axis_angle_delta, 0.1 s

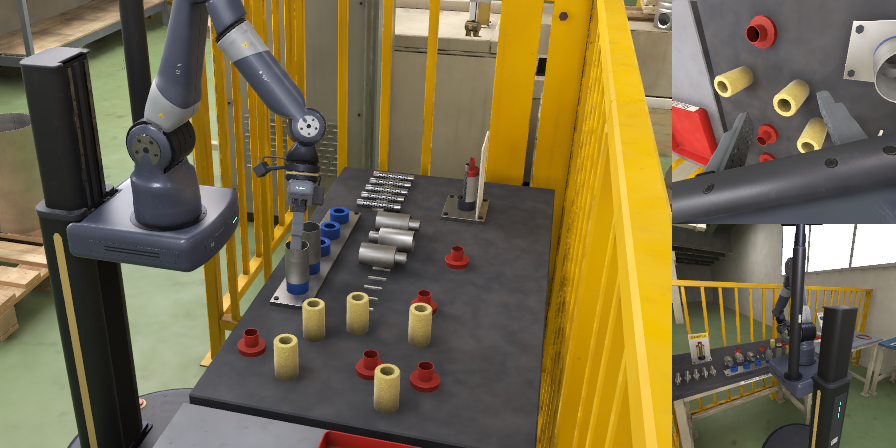R 388 -116 177, 2 -41 -91, -27 87 -41, 66. Base. Camera 813 -1412 908, -23 86 -45, 97 26 0

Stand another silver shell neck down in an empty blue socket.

position: 2.9 1.5 -0.9; rotation: -0.41 -0.87 -0.27 9.2
base: 0.0 0.0 0.0
